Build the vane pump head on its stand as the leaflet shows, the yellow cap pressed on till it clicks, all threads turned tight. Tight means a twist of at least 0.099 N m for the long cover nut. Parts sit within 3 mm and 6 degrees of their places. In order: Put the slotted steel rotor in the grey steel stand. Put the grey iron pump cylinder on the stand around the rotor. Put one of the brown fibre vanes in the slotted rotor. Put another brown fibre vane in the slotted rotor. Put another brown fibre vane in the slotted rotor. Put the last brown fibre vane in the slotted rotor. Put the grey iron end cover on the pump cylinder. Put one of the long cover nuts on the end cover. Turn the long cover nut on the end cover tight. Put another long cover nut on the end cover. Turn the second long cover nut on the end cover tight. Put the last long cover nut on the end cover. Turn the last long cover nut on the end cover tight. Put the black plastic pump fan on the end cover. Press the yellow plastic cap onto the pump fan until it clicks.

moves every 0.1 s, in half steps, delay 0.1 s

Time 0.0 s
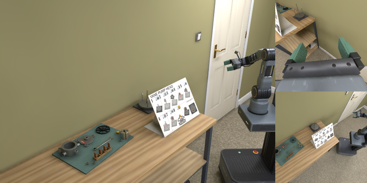C526 R684718816404526503499487599094e737667739

hold
R500496500
R500488500e500488500
R500474500e500472500
R500464500e500460500
R500454500e500458498
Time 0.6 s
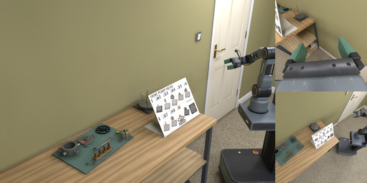C526 R684714816404526503499487599094e737664739

R500448500e500458496
R500450500e500458496
R500456500e500458498
R500458500e500458500
R500458500e500458500
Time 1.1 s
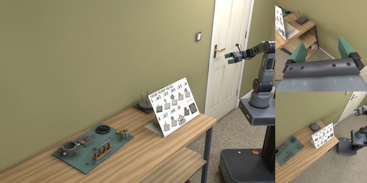C526 R684701816404526503499487599094e737653738

R500458500e500458500
R500458500e500458500
R500458500e500458500
R500460500e500458502
R500460500e500458502
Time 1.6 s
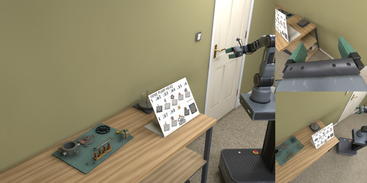C526 R684690816404526503499487599094e737642738

R500458500e500458500
R500460500e500458502
R500462500e500458502
R500468500e500458506
R500478500e500466506
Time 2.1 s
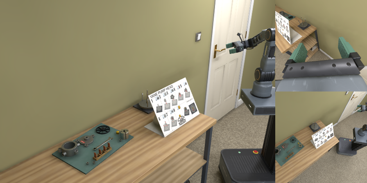C526 R684679816404526503499487599094e737630738

hold
hold
R498498500
hold
R500498500
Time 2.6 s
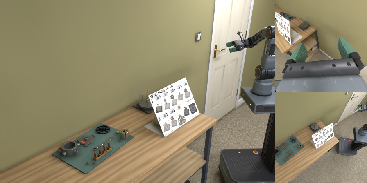C526 R684677816404526503499487599094e737626739

hold
B500500505
B500500513
B500500523
B500500532
B500500540
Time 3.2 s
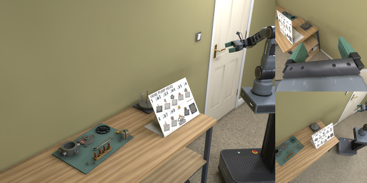C526 R681677813404526498495487599094e737626739

B500500548
R498500498 B500500555
B500500562
B500500568
B500500573
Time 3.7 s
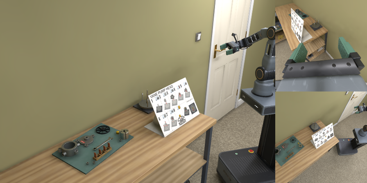C526 R668677797406526479475487596094e739626736

B500500577
B500500580
B500500582
B500500583
B500500583
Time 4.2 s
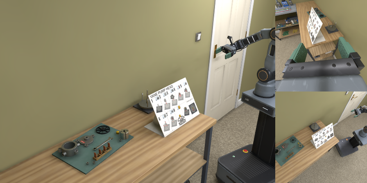C526 R657677770416526453448487584094e742626733

B500500581
B500500579
B500500576
B500500572
B500500566
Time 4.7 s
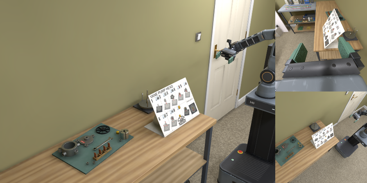C526 R653677741434526430426487566094e746626730

B500500560
B500500553
B500500545
B500500537
B500500529
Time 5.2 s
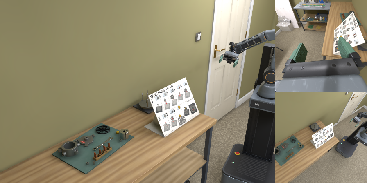C526 R656677722449526418414487549094e749626729

R499500503 B500500520
B500500510
hold
hold
hold
B502500499
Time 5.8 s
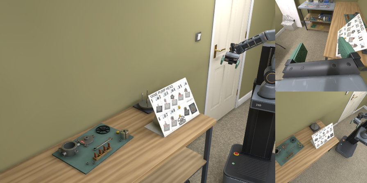C526 R657677717453526416412487545094e750626729

B508500497
B517500494
B527500490
B536500487
B544499483
